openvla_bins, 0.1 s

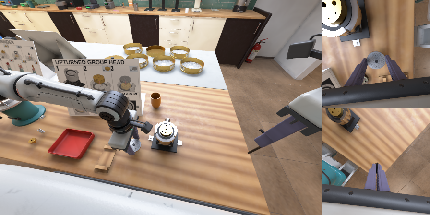R 266 85 278, 0 64 77, 94 -26 22, 4. L -119 161 467, 0 64 77, -16 76 -63, 58. Base. Head 10 50. Camera 511, 0 -64 -77

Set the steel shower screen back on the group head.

128 128 128 128 128 128 0 128 114 112 128 128 128 95 128 128 128 128 128
